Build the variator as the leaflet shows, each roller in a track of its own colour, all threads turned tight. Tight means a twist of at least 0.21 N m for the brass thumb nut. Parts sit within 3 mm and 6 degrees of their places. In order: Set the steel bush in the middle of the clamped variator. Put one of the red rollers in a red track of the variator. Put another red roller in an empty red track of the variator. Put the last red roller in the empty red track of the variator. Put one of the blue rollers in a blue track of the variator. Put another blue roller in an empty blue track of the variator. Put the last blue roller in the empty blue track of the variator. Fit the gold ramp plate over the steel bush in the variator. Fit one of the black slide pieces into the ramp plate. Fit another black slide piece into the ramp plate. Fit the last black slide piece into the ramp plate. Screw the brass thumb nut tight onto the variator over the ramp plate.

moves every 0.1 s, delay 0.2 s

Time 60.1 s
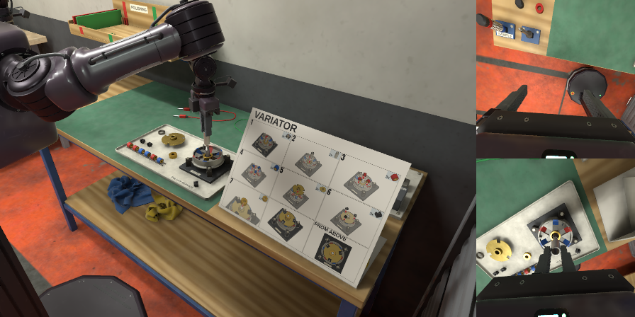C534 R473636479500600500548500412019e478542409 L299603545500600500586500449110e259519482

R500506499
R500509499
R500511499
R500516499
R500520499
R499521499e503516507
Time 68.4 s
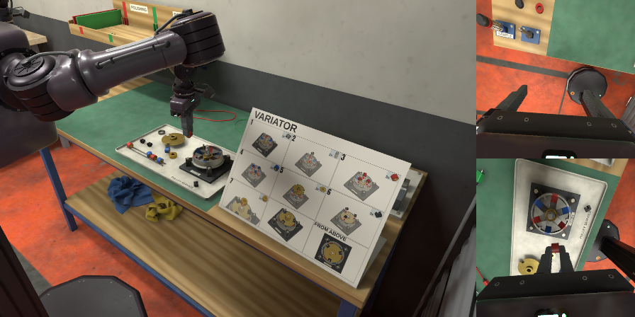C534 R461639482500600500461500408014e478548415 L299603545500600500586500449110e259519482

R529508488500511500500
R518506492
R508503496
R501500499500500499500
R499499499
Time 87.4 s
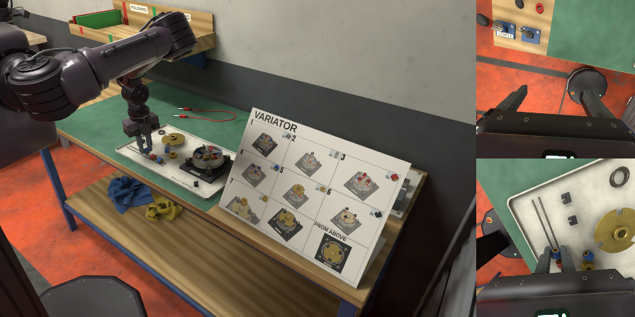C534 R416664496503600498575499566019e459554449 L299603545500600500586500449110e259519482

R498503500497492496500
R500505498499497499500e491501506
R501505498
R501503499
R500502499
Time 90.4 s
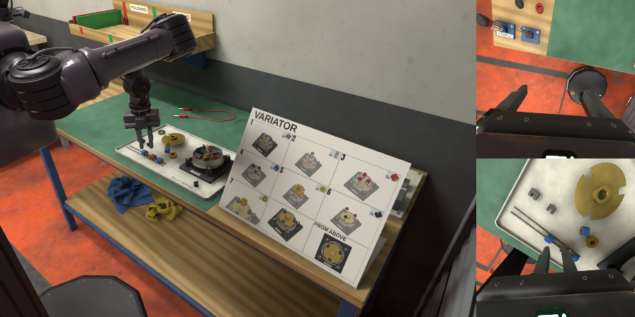C534 R420658493501600492600500505022e461556448 L299603545500600500586500449110e259519482

R509501494504531499500
R507502495502521499500
R504503496501512499500
hold
R501500499
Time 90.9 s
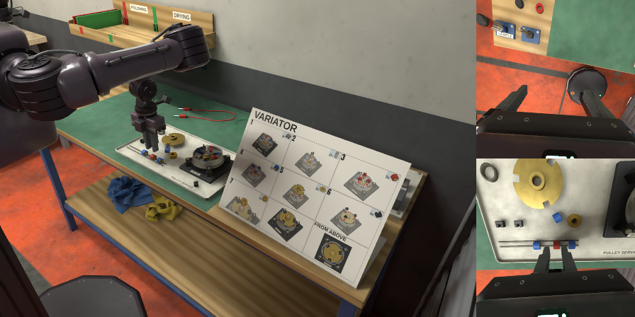C534 R425659490500600500582500443022e469559439 L299603545500600500586500449110e259519482

hold
hold
R500506498
R500512499
R500513499
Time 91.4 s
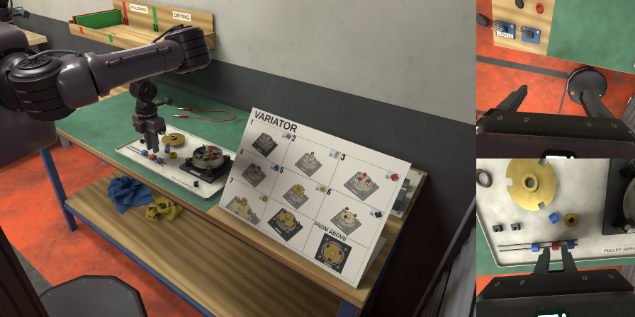C534 R425659490500600500580500440022e469559439 L299603545500600500586500449110e259519482

R500511499
hold
R500501499
R500499499500501500478
hold
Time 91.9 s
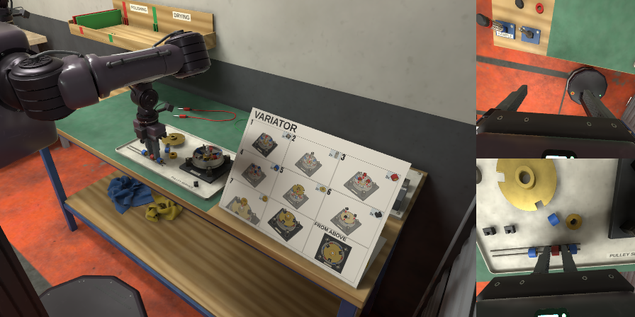C534 R425665490500600500580500440022e468563440 L299603545500600500586500449110e259519482

R500500499500500500500
hold
hold
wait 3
R501490498
R502478498500502500500
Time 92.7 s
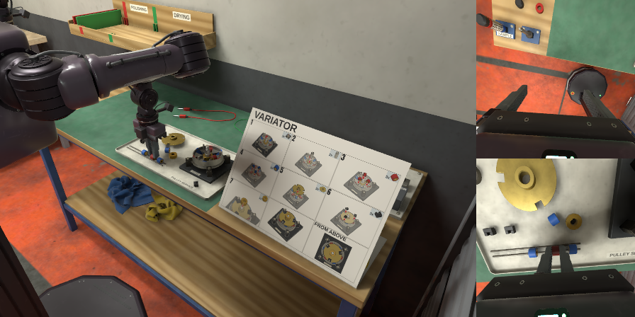C534 R425665490500600500579500439014e468563440 L299603545500600500586500449110e259519482

R508461497500508500500e504475490
R516450493500513500500e506464482
R530451489500516500500e509461471
R544460484500517500500e511470463
R555476481500518500500e514487459
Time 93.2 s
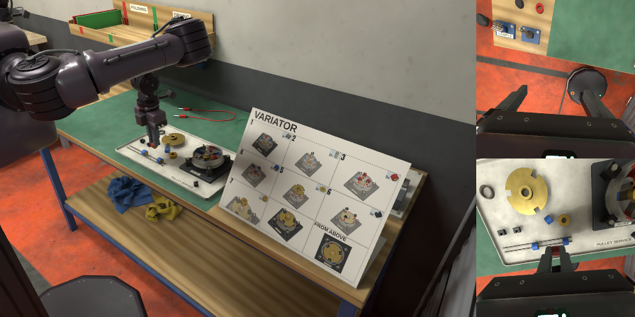C534 R429649489500600500572500431014e471553435 L299603545500600500586500449110e259519482

R560491480500518500500e514500461
R557502482500516500500
R548508484500513500500
R533510488499508499500
R519509493500503499500
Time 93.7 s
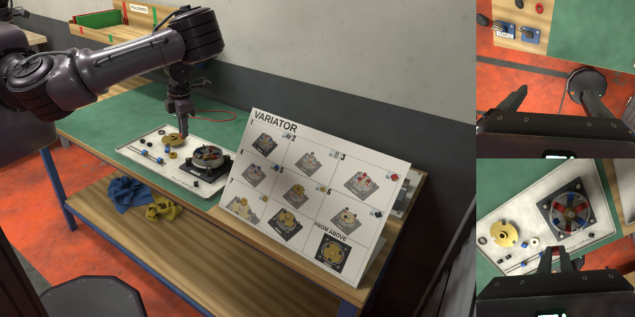C534 R458639480500600500546500411014e478546413 L299603545500600500586500449110e259519482

R508505497
R502501498500500500500
hold
hold
hold
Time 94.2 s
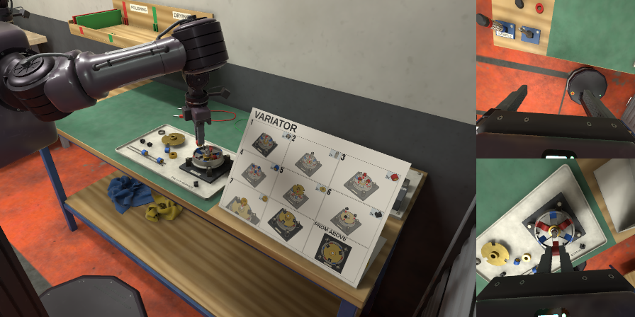C534 R468642477500600500539500408014e480549408 L299603545500600500586500449110e259519482

hold
hold
R499499500
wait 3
R500507498
R501515498500501500500
R501519498
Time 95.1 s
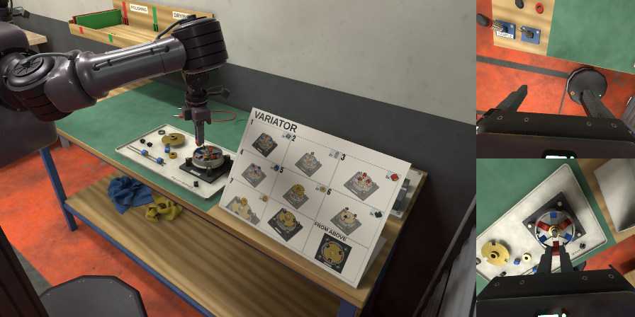C534 R468642477500600500539500408014e480549408 L299603545500600500586500449110e259519482

R500520499
R500518499
R500513499e499503507
R500510499
R499508499
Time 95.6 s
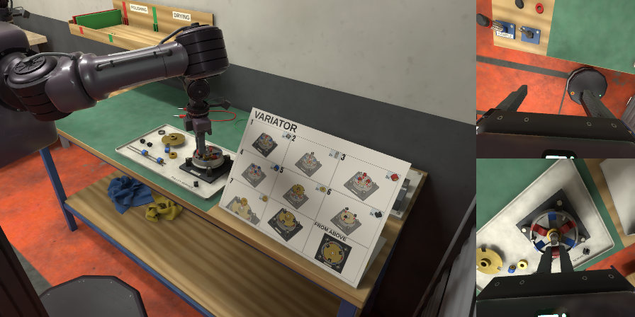C534 R468652477500600499538499408014e480553411 L299603545500600500586500449110e259519482

R500505498
hold
R500500499
hold
R500499499500500500510
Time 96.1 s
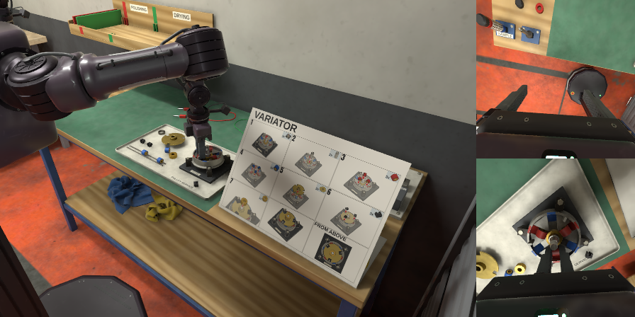C534 R468656477500600500538500408014e480554412 L299603545500600500586500449110e259519482

R500499499500500500503
hold
hold
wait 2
R500498499
R500492499
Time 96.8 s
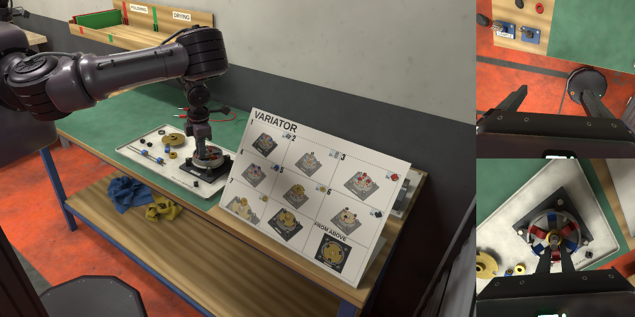C534 R468656477500600499538499408017e480554412 L299603545500600500586500449110e259519482

R500484499
R500477499
R498475499
R490483500500497500500
R481493502500494500505
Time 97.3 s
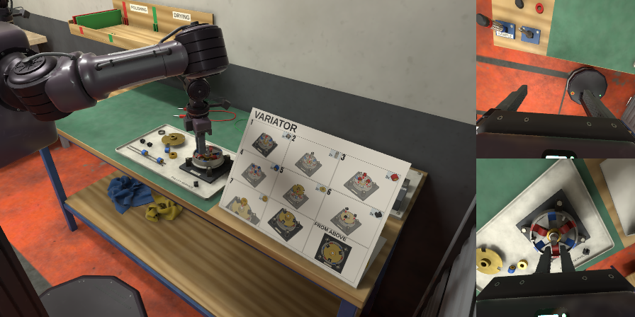C534 R468650477500600500538500408017e480552410 L299603545500600500586500449110e259519482

R467502505500487500500e495496518
R455509508500481500500e493497527
R450514509500478500500e491501533
R449518508500477500500e489505536
R455519507500479500500e489507533
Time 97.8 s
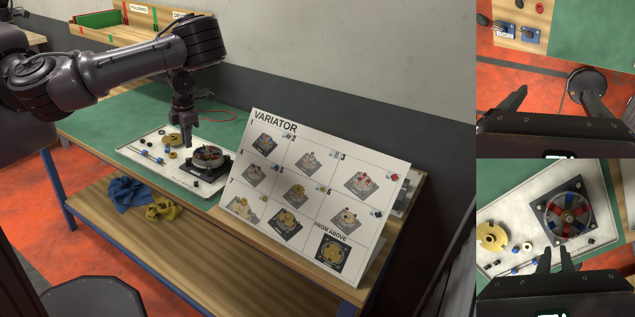C534 R454647479500600500555499417022e478549416 L299603545500600500586500449110e259519482

R464519505500484501500e488509530
R477516503501490501500e491507520
R488512501
R496506499500499500500
hold
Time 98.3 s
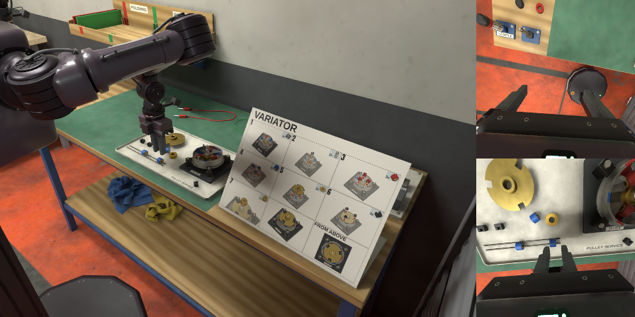C534 R432657483500600499580499440022e472552432 L299603545500600500586500449110e259519482

hold
hold
hold
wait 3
R501506499
R501512499501501500500
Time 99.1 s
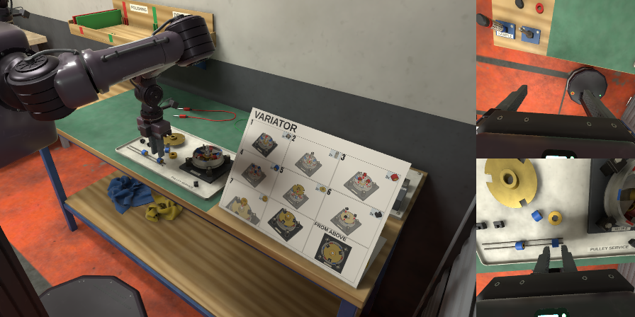C534 R431659483500600499580499440022e471553434 L299603545500600500586500449110e259519482

R500513499
R501510499
R500506498
R500502498
hold
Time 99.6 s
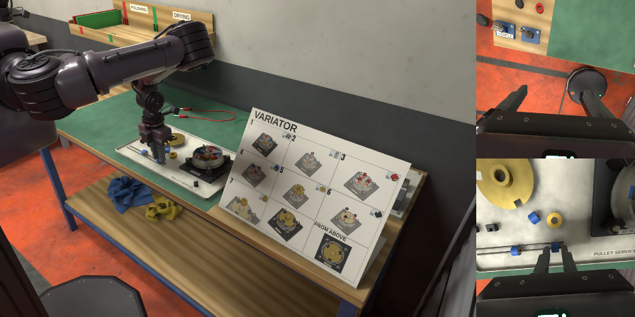C534 R431665483500600500580500440022e471556435 L299603545500600500586500449110e259519482

R500499499500500500478
hold
hold
hold
hold
hold
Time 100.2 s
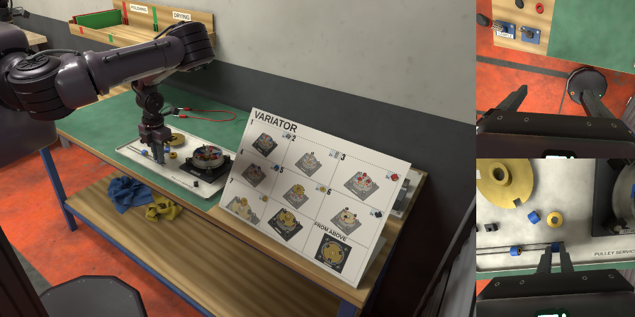C534 R431665483500600500580500440014e471557435 L299603545500600500586500449110e259519482

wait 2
R501492499
R504483498500499500500
R514473494500493500500
R526467491500487500500
R539468488500483500500
R547473485500481500500
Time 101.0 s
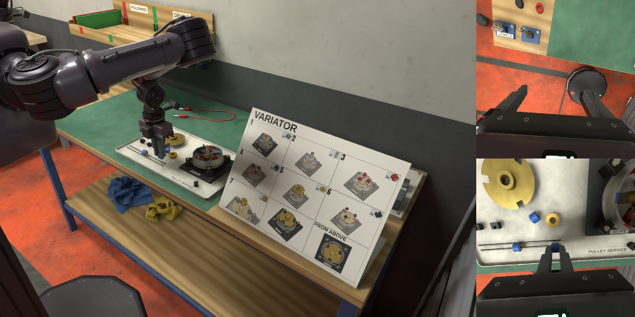C534 R434658483501600500582500443014e473553431 L299603545500600500586500449110e259519482

R551478483499481500500e508487464
R551482484500482500500e505489468
R546488486500484500500
R539492487500487500500
R528497491500492500500
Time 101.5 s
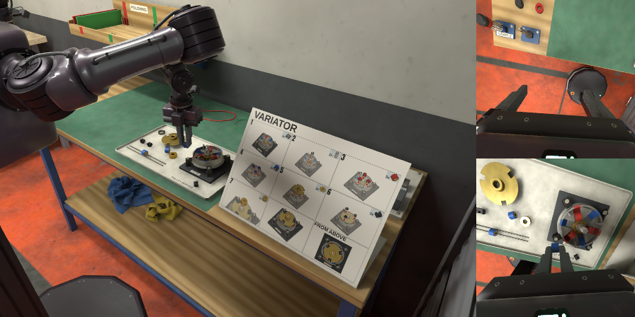C534 R459644476500600500597500474014e478544410 L299603545500600500586500449110e259519482

R517501494500496499500
R508501497
hold
hold
hold
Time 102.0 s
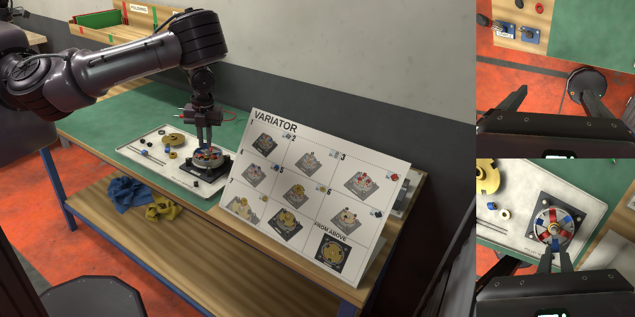C534 R473643472500600500599500488014e479545403 L299603545500600500586500449110e259519482

hold
hold
R499500499
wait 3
R500507499
R500514499e503513504
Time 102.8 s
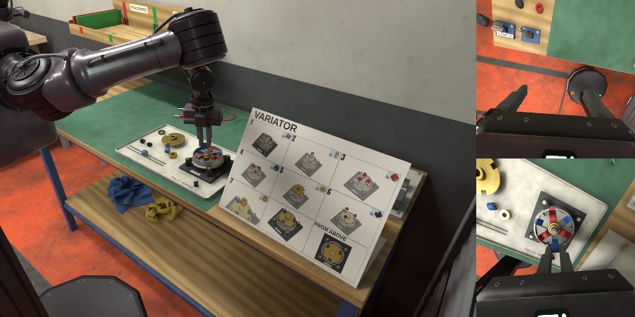C534 R472643472501600500599499488014e479545403 L299603545500600500586500449110e259518482

R500519499e503515505
R501520499e503516504
R500517499e502514505
R499513498e501510505
R499510499e501507503
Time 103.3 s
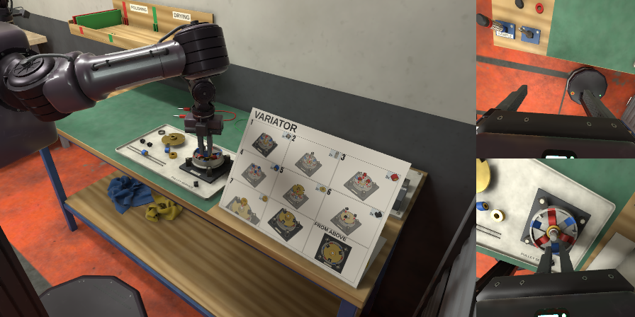C534 R473652472501600500599499488014e480551405 L299603545500600500586500449110e259519482

R499508499
R499505499
hold
hold
R500499499
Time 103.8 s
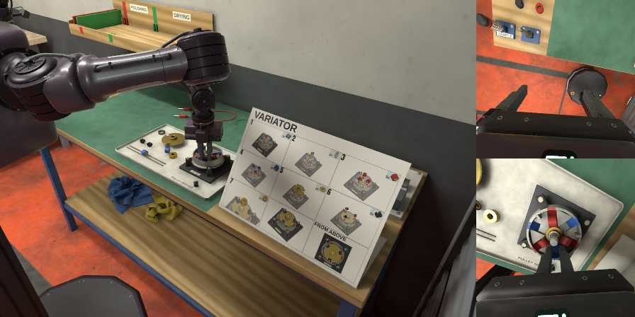C534 R472656472501600500599499488014e481554406 L299603545500600500586500449110e259519482

hold
hold
R501499499500500500510
R501499499500500500503
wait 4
R500498499
R499490499
R499481499
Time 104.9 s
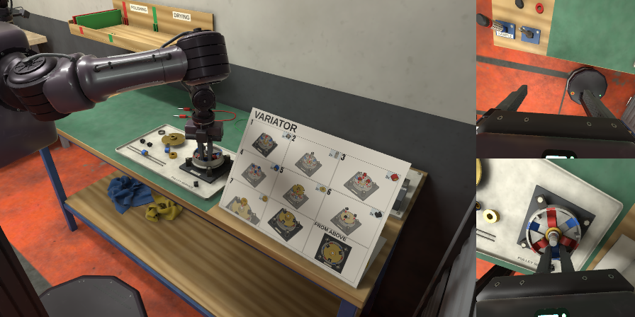C534 R473656472501600500599499488017e481554406 L299603545500600500586500449110e259519482

R499476499
R497476501500500500505
R487484509
R476494519
R464503530500501500500e492497540
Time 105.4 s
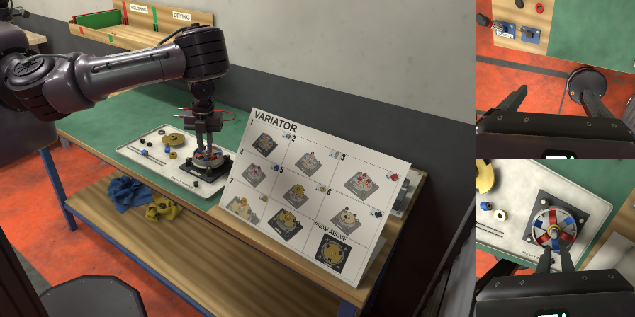C534 R472647472501600500599499488017e481551404 L299603545500600500586500449110e259519482

R455509537e487498550
R451514539500501500500
R452517538
R457519534500501501500
R464520528
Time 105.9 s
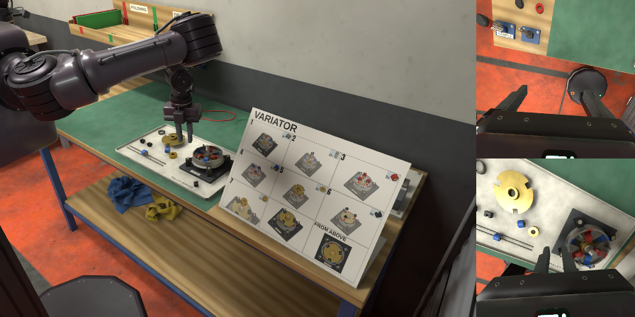C534 R452649489501600500599499486022e475550425 L299603545500600500586500449110e259519482

R477518518
R489514508
R497507502
R500502499501500500500
hold
